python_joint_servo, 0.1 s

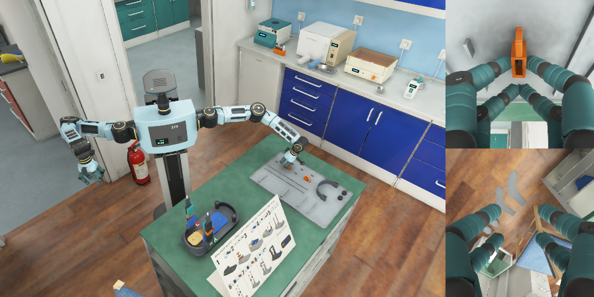R joints 86 117 -65 138 -72 103 128, 252 -400 234, 0 0 -100, 26 97 0, 37, tips 19 -27 132, 19 27 131, -19 27 131, -19 -27 131. L joints 80 93 -107 59 -77 88 -96, 229 666 33, -29 -17 -94, 50 -86 0, 11, tips 19 13 131, 19 -15 131, -19 -7 131, -19 6 131. Torso joints 751. Base. Camera 1357 -38 1314, -72 20 -67, 27 96 -1
right.servo_j([1.500, 2.042, -1.130, 2.406, -1.264, 1.793, 2.237])
right.gripper.move(0.037)
right.move_thumb(0.019, -0.027, 0.132)
right.move_index(0.019, 0.027, 0.131)
right.move_middle(-0.019, 0.027, 0.131)
right.move_ring(-0.019, -0.027, 0.131)
left.servo_j([1.404, 1.617, -1.866, 1.022, -1.349, 1.531, -1.683])
left.gripper.move(0.011)
left.move_thumb(0.019, 0.013, 0.131)
left.move_index(0.019, -0.015, 0.131)
left.move_middle(-0.019, -0.007, 0.131)
left.move_ring(-0.019, 0.006, 0.131)
torso.move(0.751)
base.move(0.000, 0.000, 0.000)

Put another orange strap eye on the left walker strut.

left.servo_j([1.405, 1.618, -1.864, 1.025, -1.351, 1.532, -1.682])
left.gripper.move(0.000)
left.move_thumb(0.019, 0.002, 0.126)
left.move_index(0.019, 0.002, 0.124)
left.move_middle(-0.019, 0.006, 0.124)
left.move_ring(-0.019, -0.008, 0.124)
